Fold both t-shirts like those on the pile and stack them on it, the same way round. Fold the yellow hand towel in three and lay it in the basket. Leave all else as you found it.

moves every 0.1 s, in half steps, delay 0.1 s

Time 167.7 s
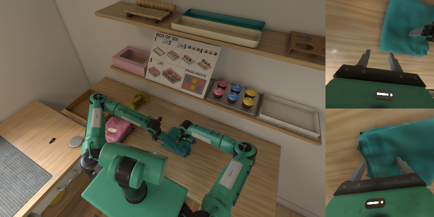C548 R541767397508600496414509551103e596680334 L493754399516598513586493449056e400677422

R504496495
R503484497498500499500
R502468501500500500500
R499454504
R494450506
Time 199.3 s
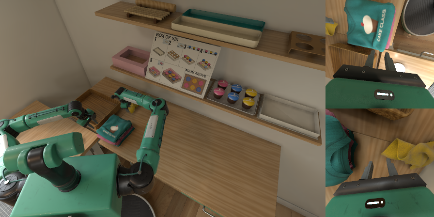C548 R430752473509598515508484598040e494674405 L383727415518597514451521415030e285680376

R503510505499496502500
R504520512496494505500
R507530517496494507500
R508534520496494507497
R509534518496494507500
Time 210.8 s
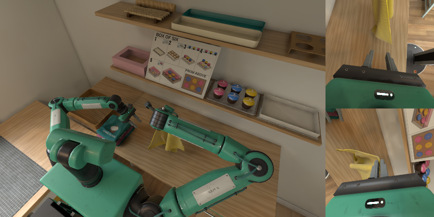C548 R505664387519572567551435556005e574634302 L459717407560577477449515415036e335688426

R485402495512502502500 L499496491489496490503
R487406496512502502500 L499496491488496492500
R487414496510502501500e483466494 L501494492488496492500
R489424496510502501500e484470492 L501496492489496490500
R491434497512502502500e487478494 L501496492489498490500
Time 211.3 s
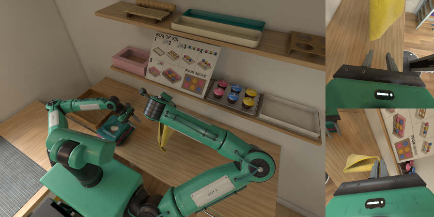C548 R501640386519566572553431549005e570624301 L459716406567568472453510412039e330690423

R495450496512502502500 L501498492488498492500
R497464497510502501500 L501496496490496492500
R499482497506502500500
hold
hold
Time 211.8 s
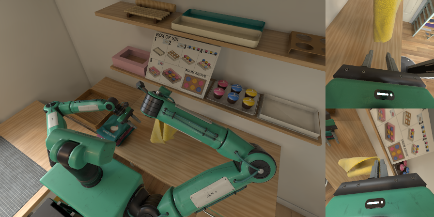C548 R500631386520561577555428543005e568620299 L459715405572562468456506410039e327692421

R501498496502500501500
hold
hold
hold
L499498496498500499500
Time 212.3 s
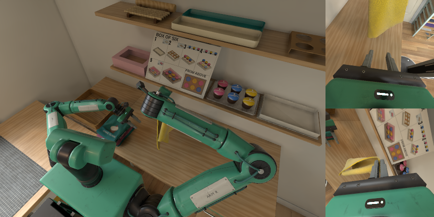C548 R500630386520560577555428542005e568620299 L459715405572562468456506411039e327692421

hold
hold
hold
L501500498
hold
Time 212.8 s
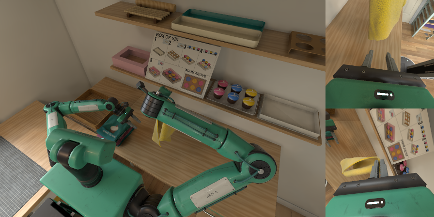C548 R500631386520560577555428542005e568621299 L459715405572561468456505410039e327692421

hold
hold
hold
hold
hold
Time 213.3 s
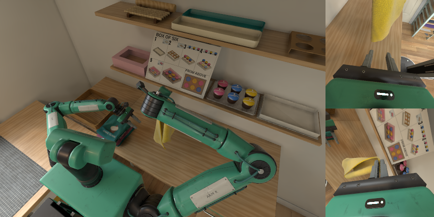C548 R500631386520560577555428542005e568621299 L459716405572561468456505410039e327692421

hold
hold
hold
hold
hold
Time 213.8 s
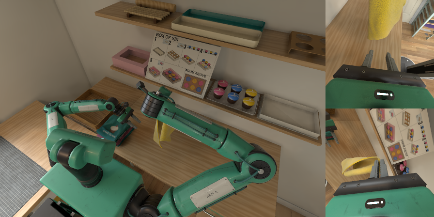C548 R500631386520560577555428542005e568621299 L459716405572561468456505410039e327692421

hold
hold
hold
hold
hold
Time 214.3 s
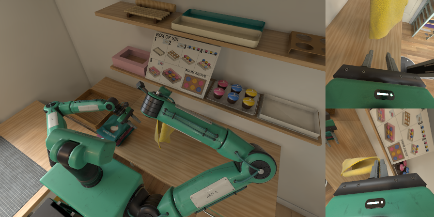C548 R500631386520560577555428542005e568621299 L459716405572561468456505410039e327692421

hold
hold
hold
hold
hold
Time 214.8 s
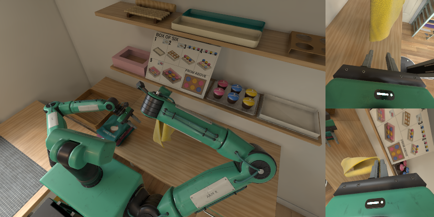C548 R500631386520560577555428542005e568621299 L459716405572561468456505410039e327692421

hold
hold
hold
hold
hold
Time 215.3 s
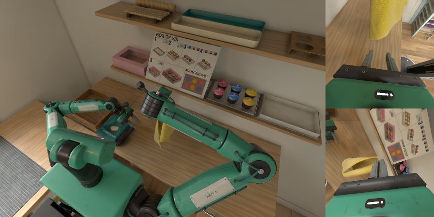C548 R500631386520560577555428542005e568621299 L459716405572561468456505410039e327692421

hold
hold
hold
hold
hold
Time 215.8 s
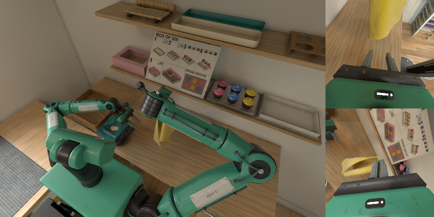C548 R500631386520560577555428542005e568621299 L459716405572561468456505410039e327692421

hold
hold
hold
hold
hold
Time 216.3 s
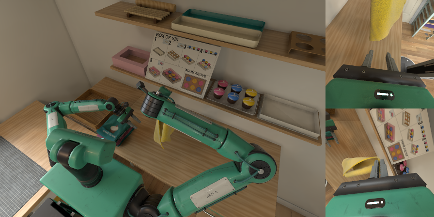C548 R500631386520560577555428542005e568621299 L459716405572561468456505410039e327692421

hold
hold
hold
hold
hold
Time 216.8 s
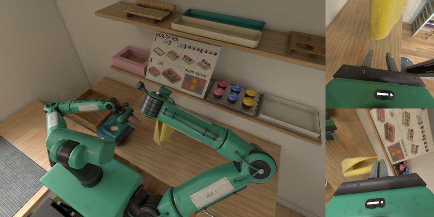C548 R500631386520560577555428542005e568621299 L459716405572561468456505410039e327692421

hold
hold
hold
hold
hold
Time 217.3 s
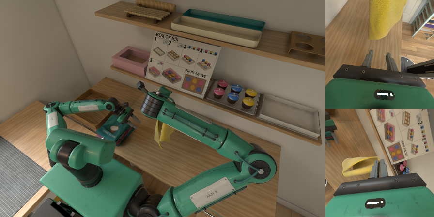C548 R500631386520560577555428542005e568621299 L459716405572561468456505410039e327692421

hold
hold
hold
hold
hold
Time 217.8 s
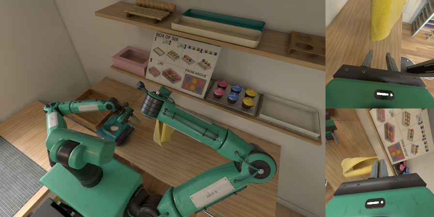C548 R500631386520560577555428542005e568621299 L459716405572561468456505410039e327692421

hold
hold
hold
hold
hold
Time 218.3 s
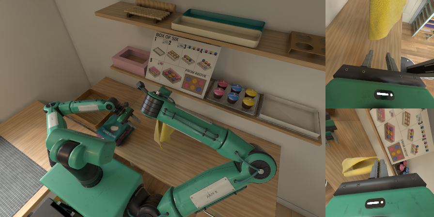C548 R500631386520560577555428542005e568621299 L459716405572561468456505410039e327692421

hold
hold
R499498497500498500500 L499496497
R499498497500496500500
R499498496500496500500 L501496498
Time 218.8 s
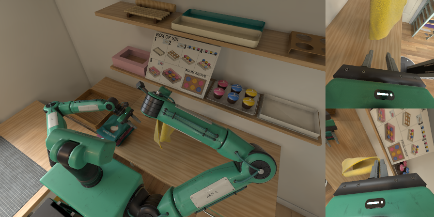C548 R500631386519560577555428543005e568621299 L459715405572561468456505410039e327692421

R501500496500494500500 L503496499501502498500
R501500496500492500500 L503494499
R499500496500492500500 L503494499
R497498495502490501500 L503494499498500499500
R497498495502488501500 L502492501
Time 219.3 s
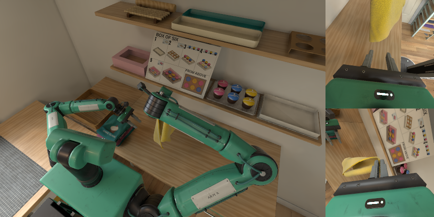C548 R500631386514561578552428546005e569623298 L460715405572561467455505411039e327692421

R500500494501486498500 L502492501499502497500
R500500494500484500500 L502490501
R499500496500482500500 L502490501498502499500
R497500495500478500500 L504488501498502499503
R497500495500476500500 L504486501499502497500e507494504
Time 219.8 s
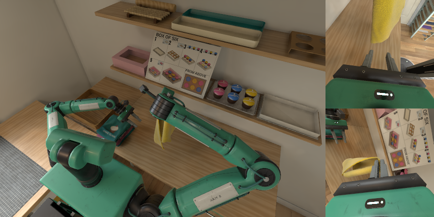C548 R500631386503560580545428553005e573627296 L460713406572559465454504411039e328692422

R498500493500474500500 L506484502499502497500
R496500492500472500500 L505484504497504497500
R496502492500468500500e516534489 L505484504497504497500
R497502495500466500500 L505484504497504497500
R497500495500466500500 L505482504497504497500
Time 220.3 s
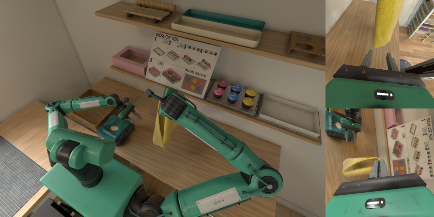C548 R499632385483560578530428563005e577635293 L462709408573557462452504413042e329691422

R496500492500464500500 L505480504497504497500
R496500492500462500500 L505480504497504497500
R496502492500460500500 L507480504497504497500
R496502494500460500500e508532509 L507480504497504495500
R496502494500460500500 L507478504496504494500
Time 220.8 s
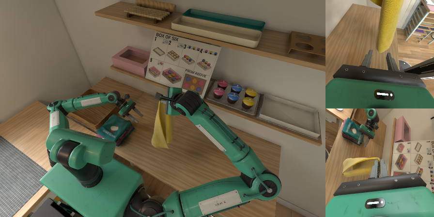C548 R499632384458560568508428569005e581645293 L463704409573553458448502414042e332692424

R496500492500462500500 L504478506495504496500
R496500492500462500500 L504480506497504497500
R496500492500462500500 L504480506497504497500
R496502494500462500500 L507482504497504497500
R496502494500464500500 L507482504497504497500
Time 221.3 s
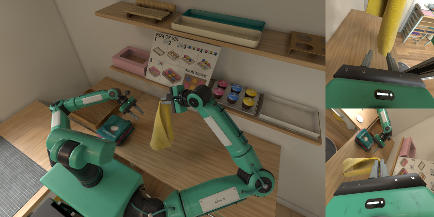C548 R498633383437560550484428567005e582653297 L465699411573549453446501416042e334693425

R496500494500466500500e496518530 L505482504497502497500
R496500492500468500500 L503482503497502497500
R496500492501470498500 L504482501497504497500
R498500493501472498500 L503484503
R499500496500476500500 L503486503499502497500
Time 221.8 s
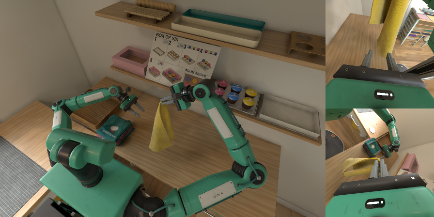C548 R498634382426560530465428560005e581658305 L466695413573546450443500418042e337693426

R497500495498478499500 L504488501499502497500
R497500495500480500500 L502490501497502497500
R497498495500482500500 L502490501
R497500495500484500500 L502492501499502497500
R497498495500486500500e492498516 L502490501
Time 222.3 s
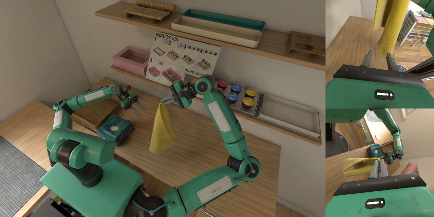C548 R498634381422560515455428553005e579660312 L467693414573544448442500419042e338694427

R499500497500488500500 Le503494503
R499498496500490500500 L501494498
R499498496500494500500 L501494498
R497500495500494500500 L501496498498502499500
R499500497500494500500 L501494498
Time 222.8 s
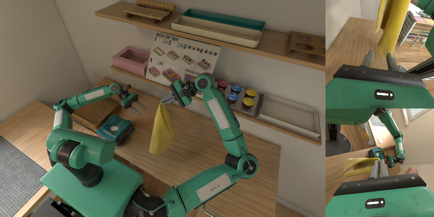C548 R497634381421560508450428549005e578660315 L468692414573543447441500419042e339693427

R499498497
R499498497501498498500
L501498498
R499498496
hold
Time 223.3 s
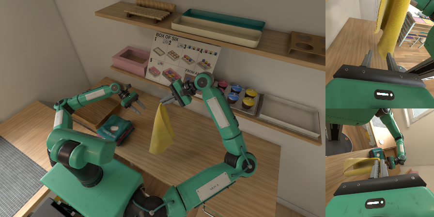C548 R497634381421561506449428547005e577660316 L468691415573542446441500419042e340693427

hold
L499498497
hold
R499500496 L497498497
hold
hold
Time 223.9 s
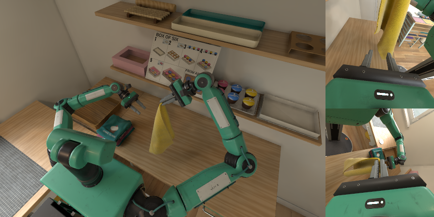C548 R497634381421561506449428547005e577660316 L468691415573542446441500419042e340693427

hold
hold
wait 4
L503498497
L508496494
L513494492501502498500
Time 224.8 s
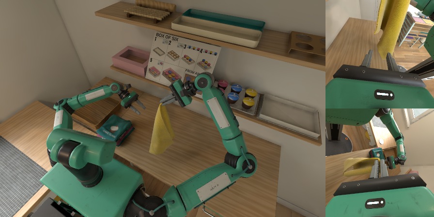C548 R497635381421561506449428547005e577660316 L468691415573542446441500419042e340693427

L521494488499504497500
L528492486499506497500
L537490483498506499497
L542488480499506497500
L547488480497506497500
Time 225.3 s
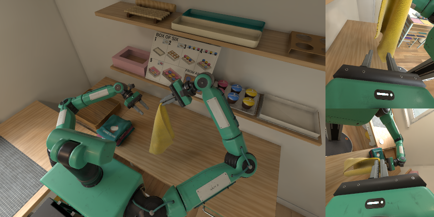C548 R497635381421561506449428547005e577660316 L474690412571541443438500422039e347694430

L544488481497506497500
L540488482499506497500e547496511
L533490484499504497500e539496509
L523492487499504497500
L516496490
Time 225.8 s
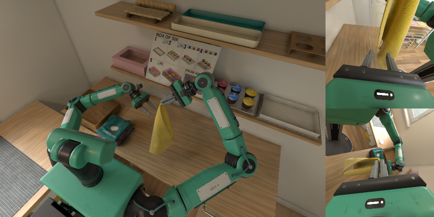C548 R497635381421561506449428547005e577660316 L485687408569538439434500425039e359694433

L508494494
hold
hold
L499498497
hold
R499498497 L501500496
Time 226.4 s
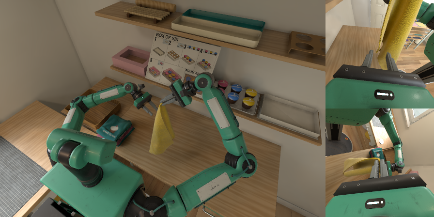C548 R497635381421561506449428547005e577660316 L488687407569537438433500426039e362695434

L508504490
L517508480
L525512475
L526514473
L526514473
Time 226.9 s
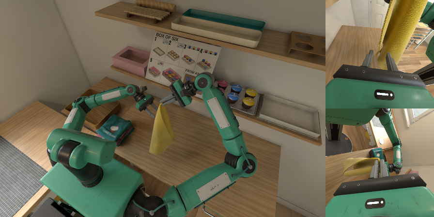C548 R497635381421561506449428547005e577660316 L492689404569537438433500426039e365696434

L525514475
L523512476
L520510479e521502501
L514506484e516498501
L508502488
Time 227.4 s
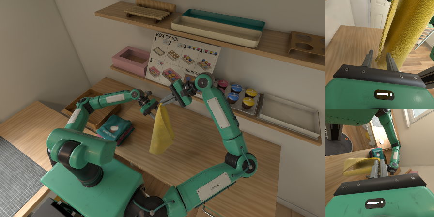C548 R497634381421561506449428547005e577660316 L498692398569537438433500426039e371697434

L503502492
hold
hold
L498498499500500500493
hold
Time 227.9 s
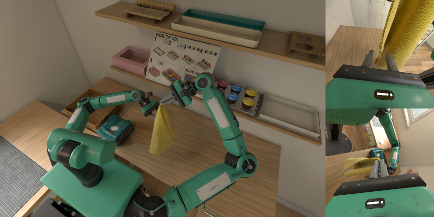C548 R497635381421561506449428547005e577660316 L499693397569537438433500426039e372697434

hold
hold
L499498497500500500492
hold
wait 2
L498498499500500500492
